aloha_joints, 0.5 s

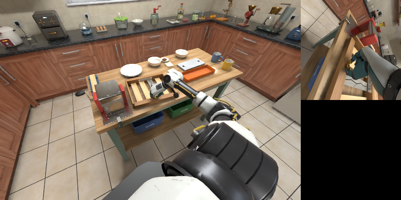R joints 5 55 92 80 -63 -71, 460 -463 58, 30 -17 -94, 48 88 0, 11, tips 16 29 124, 15 65 125, 6 44 75, -10 40 66, -22 39 60. Torso joints 454. Base. Head -41 48. Camera 50 -59 656, 51 -44 -74, -66 -75 0
[0.086, 0.961, 1.606, 1.401, -1.097, -1.243, 0.11, 0.016, 0.029, 0.124, 0.015, 0.065, 0.125, 0.006, 0.044, 0.075, -0.010, 0.040, 0.066, -0.022, 0.039, 0.060, 0.454, 0.000, 0.000, 0.000, -0.719, 0.831]

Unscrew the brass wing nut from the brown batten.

[0.113, 0.962, 1.571, 1.453, -1.149, -1.265, 0.33, 0.014, 0.014, 0.124, 0.015, 0.078, 0.125, 0.006, 0.043, 0.075, -0.010, 0.040, 0.066, -0.021, 0.039, 0.060, 0.454, 0.000, 0.000, 0.000, -0.716, 0.831]
